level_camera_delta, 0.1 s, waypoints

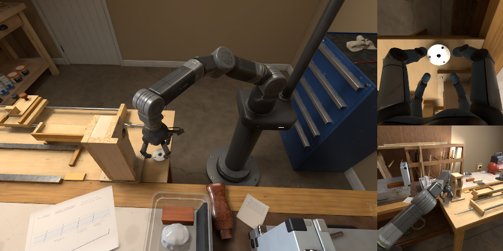R -118 634 411, 0 100 0, -73 0 -68, 75, tips 0 -45 147, 44 0 147, 0 45 147, -44 0 147. Camera 1560, 1 76 65, 100 -1 0

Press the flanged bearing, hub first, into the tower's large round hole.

R501500500501499502501t500500500i501500500m500500499r499500500
